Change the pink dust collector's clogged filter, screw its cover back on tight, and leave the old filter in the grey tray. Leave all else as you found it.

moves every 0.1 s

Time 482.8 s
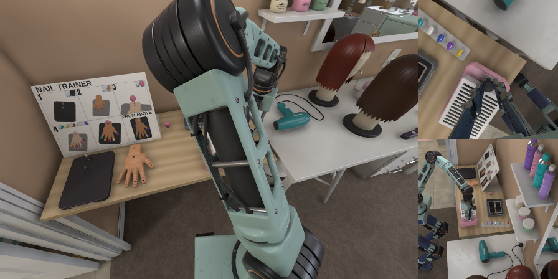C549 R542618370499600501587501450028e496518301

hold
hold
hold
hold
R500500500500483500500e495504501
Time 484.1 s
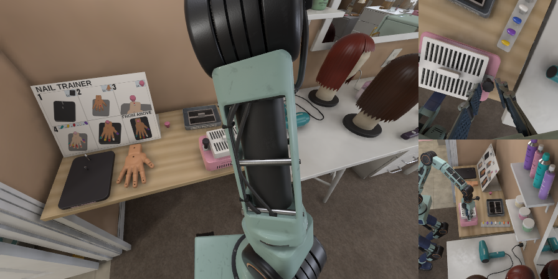C549 R542618370500600500557500582036e509511297

R500500500500443501500
R500500500500444501500
R500500500500444500500
R500500500500444500500
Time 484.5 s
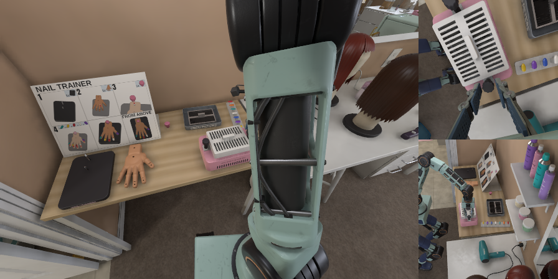C549 R542618370500600500475500597036e516508295

R500500500500444501500
R500500500500443501500
R500500500500443501500
R500500500500444500500
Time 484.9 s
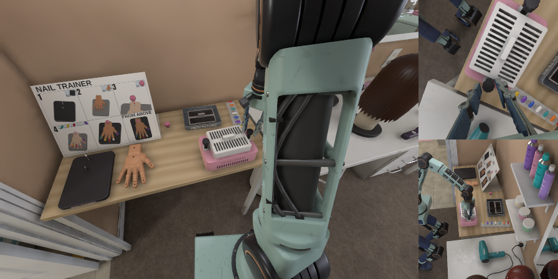C549 R542618370500600500411500546036e522507294

R500500500500443500500
R500500500500443500500e505499500
R500500500500444501500
R499500500500443501500
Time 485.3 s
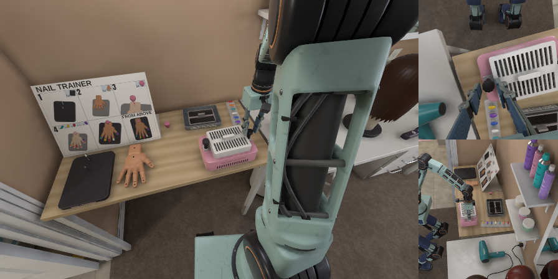C549 R542618370500600500407500463036e525507294

R500500500500443500500
R500500500500443500500
R500500500500443500500
R500500500500444501500
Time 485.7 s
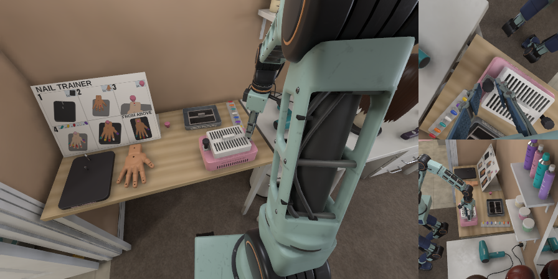C549 R542618370500600500467500405036e528506293

R500500500500443501500
R500500500500444500500
R500500500500444500500
R500500500500443501500
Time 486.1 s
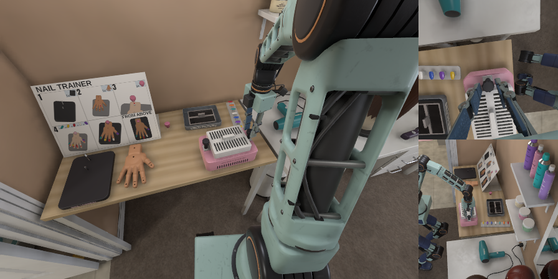C549 R542618370500600500549500413036e531506293

R501500500500445501500e503500499
R500500500501456500500
R499500500500470500485
R500499500500484500500
